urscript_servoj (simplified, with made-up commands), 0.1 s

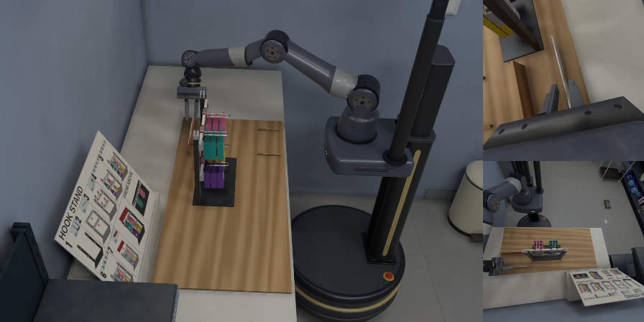R joints 14 73 30 29 85 71, 701 -50 98, 0 50 -87, 100 0 0, 22. Torso joints 554. Base. Camera 498 1584 1277, 0 -76 -65, -100 -3 3
servoj([0.2478, 1.2828, 0.5296, 0.5083, 1.4811, 1.2375])
rq_move(205)
set_torso([0.554])
set_base([0.000, 0.000, 0.0000])

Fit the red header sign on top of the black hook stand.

servoj([0.2479, 1.2927, 0.5337, 0.5089, 1.4693, 1.2306])
